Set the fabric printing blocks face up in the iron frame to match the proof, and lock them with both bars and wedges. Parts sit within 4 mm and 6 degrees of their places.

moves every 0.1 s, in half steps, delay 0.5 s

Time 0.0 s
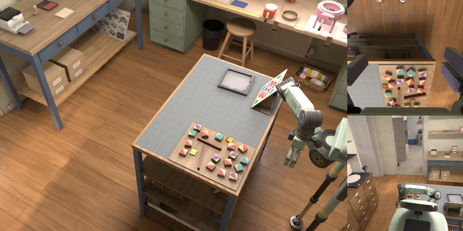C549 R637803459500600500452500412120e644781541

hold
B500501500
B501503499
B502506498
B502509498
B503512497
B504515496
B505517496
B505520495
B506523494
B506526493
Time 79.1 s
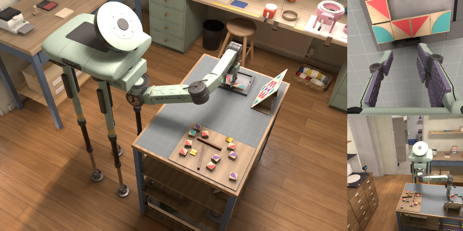C549 R589846616500600500580500439044e534800542

R495500371497530501500e449508440
R496502373497530501500
R496500373500528500500
R493500368500528500500
R495500371499530502500
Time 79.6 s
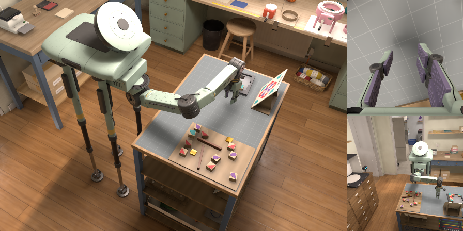C549 R588846581501600501560500420044e519800520

R495500371497530501500
R494500373498528499500
R494500373500528500500
R494500373500528500500
R494500373498530499500
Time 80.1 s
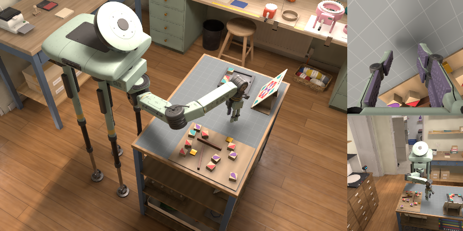C549 R586846550500600501539501408044e507801508

R494500373498530499500
R495502371497530501500
R496502373497528501500
R495500375498528499500
R496498384498526499500
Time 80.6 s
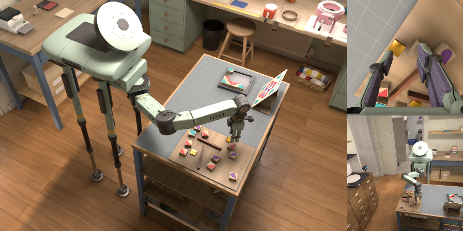C549 R584846511500600501510501400044e496803501

R497500401498522499500
R499504432498516499500
R500508458498510499500
R502506482
hold
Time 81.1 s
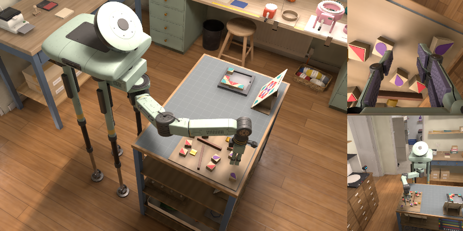C549 R582846477500600501482501402044e499805502

hold
hold
hold
hold
R501510503
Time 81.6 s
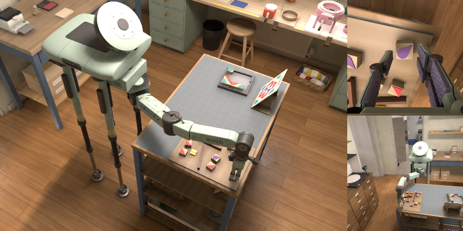C549 R582847463500600501472501404044e504807504

R501520503
R502528501
R500528500
R500524500
R500516500
R500510500
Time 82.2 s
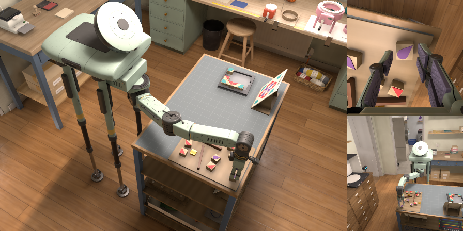C549 R582848464500600500472500404044e504807504

R500504500
hold
R500500500500500500487
hold
hold
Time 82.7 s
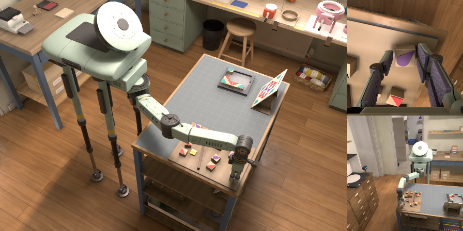C549 R582854464500600500472500404044e502810502

hold
hold
hold
hold
hold
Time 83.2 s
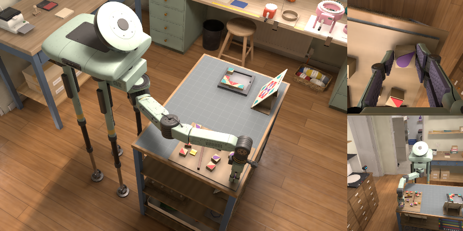C549 R582855464500600500472500404036e502810502

R502492513500496500500
R504482531500492500500
R507466558500488500500
R509456582500482500500
R511460606500476500500
R513476619502472501500
R514490624502470501500
R515498626502470501500
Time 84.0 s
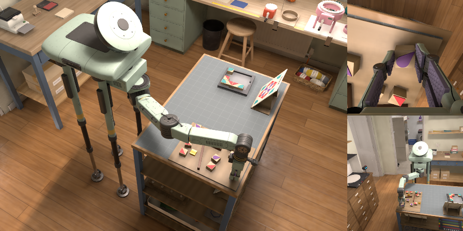C549 R583852468500600500476500403035e500807501

R516500629502470501500
R515500626502472501500
R515500626502472501500
R516500624502470501500
R516500624500470500500
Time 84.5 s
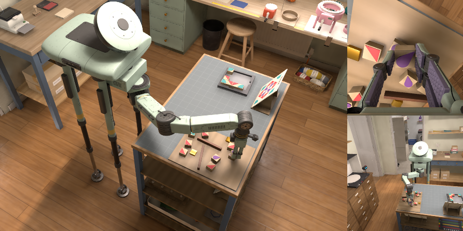C549 R586845495500600499497499400035e497803502

R516500624500472500500
R515500626502472501500
R514500624502472501500
R513500625500470500500
R515500626500470500500
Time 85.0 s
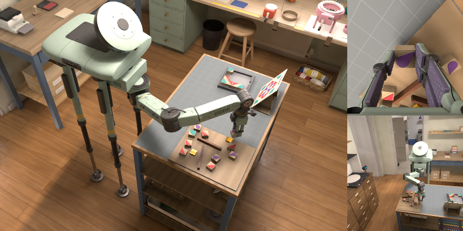C549 R590845532500600500527500404035e506801508

R516500624503470499500
R514500622503472499500
R515500626500472500500
R514500624500472500500
R514500624501470498500
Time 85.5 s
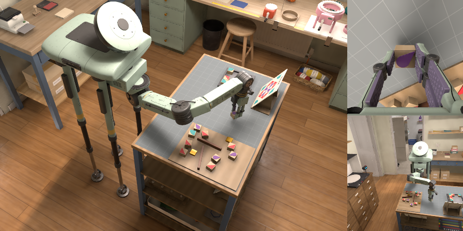C549 R594845563500600499550500413035e517800518

R514500622501470498500
R515500626501470498500
R516500624501472498500
R514500611501474498500
R510500591501478498500
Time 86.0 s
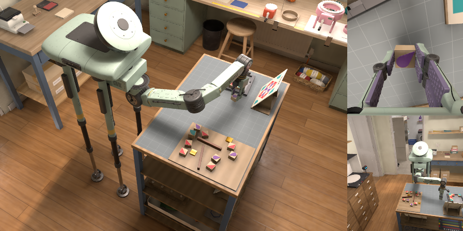C549 R598845601499600500573500432035e534801543

R506500566503484499500
R504500542500490500500
R504500518500496500500
hold
hold
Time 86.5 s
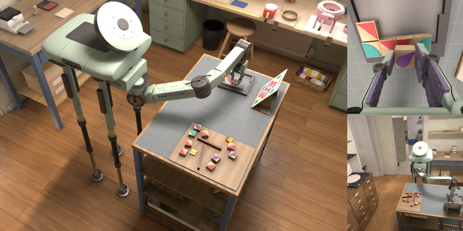C549 R602845632500600499588500453035e542803570

hold
R499508497
R499518497
R501528498
R500532500
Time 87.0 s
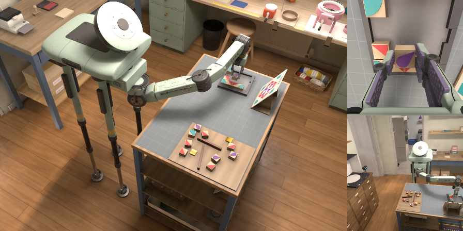C549 R603845640500600500591500459035e542803576

R500530500
R501524498
R501518498
R501510498500500500510
R500504500500500500504
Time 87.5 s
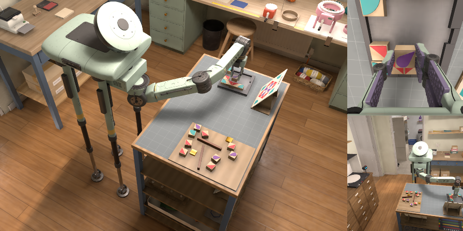C549 R603849640500600500591500459035e543805575

hold
hold
hold
hold
R500494500
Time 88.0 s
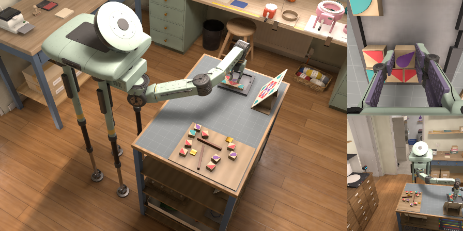C549 R603855640500600500591500459036e543807573

R500484500
R498468499
R499458497
R494466487
R488480474500498500504
R476492447500494500500
R463498423500490500500
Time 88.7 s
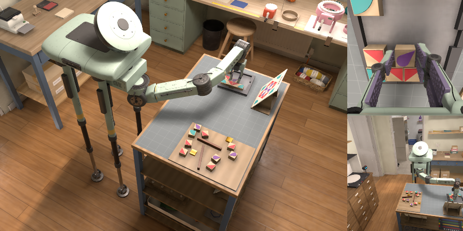C549 R603853640500600500591500459040e543806574

R456498404500488500500
R448500390500486500500
R444500387501486503500e457506381
R444500387501486503500e451510387
R446500388499486502500e444508395
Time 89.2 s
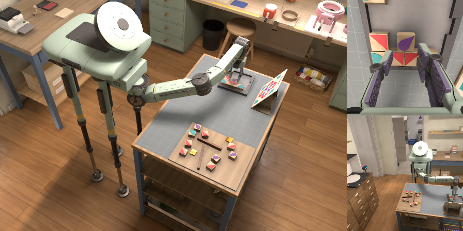C549 R600846634500600500592500461044e542803567

R445500385499486502500
R444502383499486504500
R445502385499486504500
R444500387499486502500
R446500388499486502500e404490428
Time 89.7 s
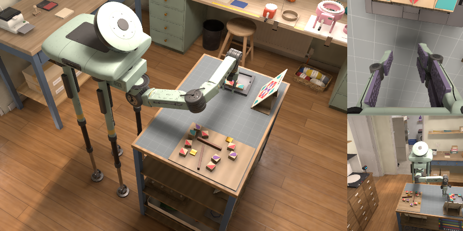C549 R586846605501600501596499473044e531803535

R446500383499486502500e398488434
R444500383499486502500
R446500388499486502500e402512448
R446502388499486502500e393492460
R451500400500488500500e404496470
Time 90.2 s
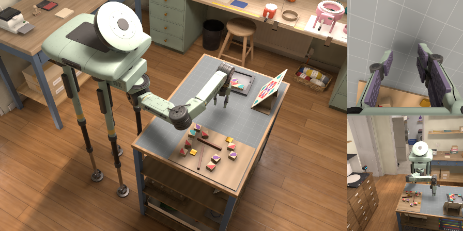C549 R570846572501600500599499487044e506805506

R457500413499490502500
R473504439499492502500
R484508462e466496494
R491506482e480486502
hold
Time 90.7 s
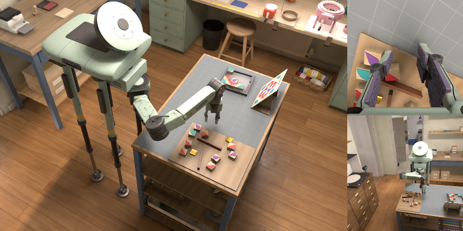C549 R555846541500600500600500500044e477805493

hold
hold
R502508501
R503520499
R501528498
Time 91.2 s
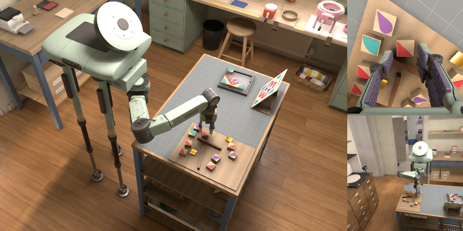C549 R549847529500600501600500504044e469805491

R500530500
R500522500
R500516500498498499500
R500510500
R500504500500500500500
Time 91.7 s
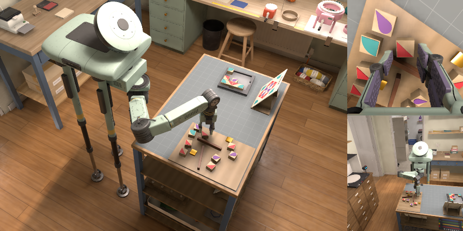C549 R549849529500600500600500504044e469806491

hold
R500500500
R500500500500500500487
hold
hold
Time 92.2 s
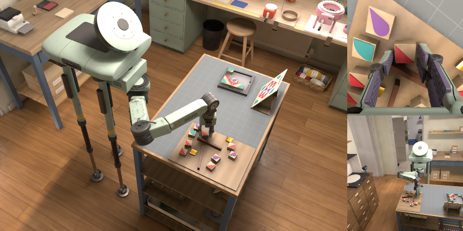C549 R549855529500600500600500505044e469809490

hold
hold
hold
hold
hold
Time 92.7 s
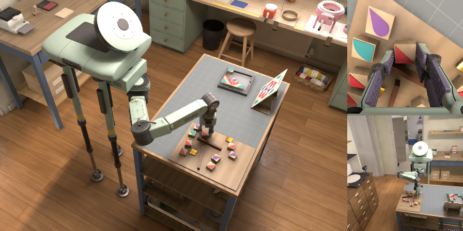C549 R549855529500600500600500505036e469809490

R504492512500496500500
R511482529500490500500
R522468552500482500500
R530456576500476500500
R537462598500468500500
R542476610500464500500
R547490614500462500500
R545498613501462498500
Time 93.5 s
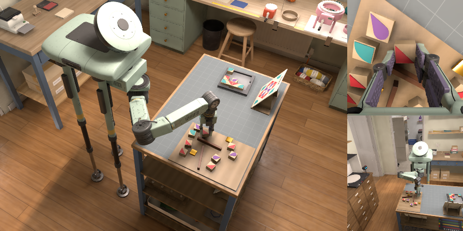C549 R551852533500600500600500510035e474806492

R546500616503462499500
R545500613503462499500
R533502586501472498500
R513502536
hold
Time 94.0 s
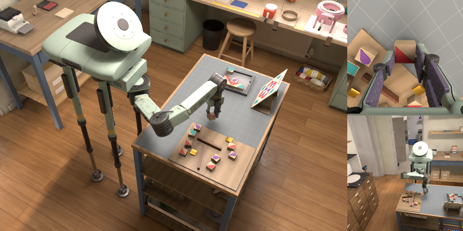C549 R562845561499600499592501540033e499802503

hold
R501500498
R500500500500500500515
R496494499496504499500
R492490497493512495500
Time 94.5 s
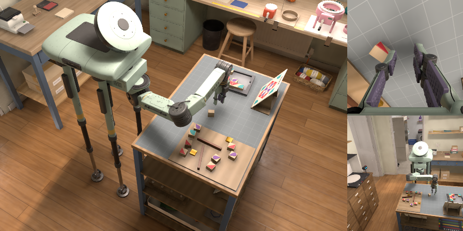C549 R570845582500600499580501560031e513801514

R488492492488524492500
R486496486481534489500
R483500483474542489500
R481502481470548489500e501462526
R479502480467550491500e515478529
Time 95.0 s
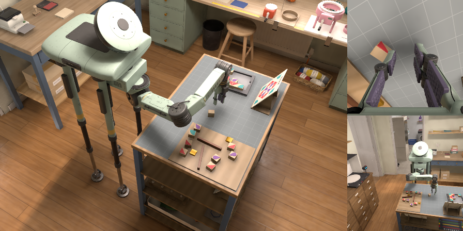C549 R569845581501600498582500558039e512799514

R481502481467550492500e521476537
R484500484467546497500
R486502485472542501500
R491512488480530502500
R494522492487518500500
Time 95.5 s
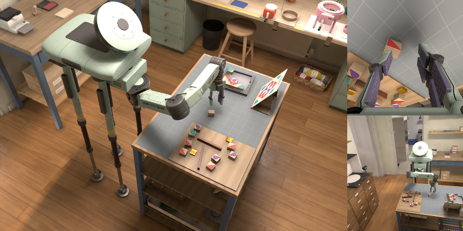C549 R565844577506597475597500525046e511790518

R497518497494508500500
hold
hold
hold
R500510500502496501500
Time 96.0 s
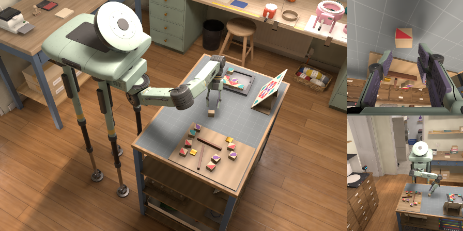C549 R561846573494587452599500489046e516785527

R498522499502492501500
R498530499500492500500
R497534501500494500500
R499528502
R500518500
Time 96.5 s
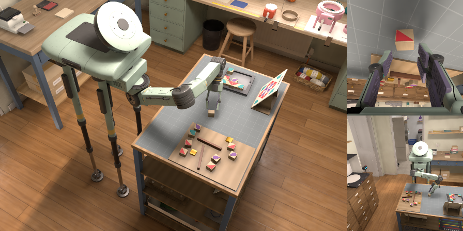C549 R561848573494587450599500488046e517786527

R500510500
hold
R500502500
R500500500500500500485
hold
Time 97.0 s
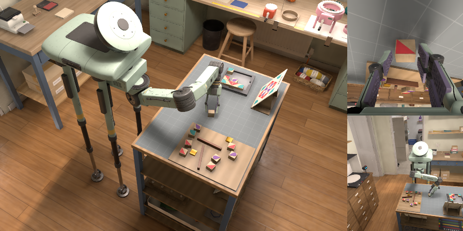C549 R561855573496587450600500492046e518788526

hold
hold
hold
hold
hold
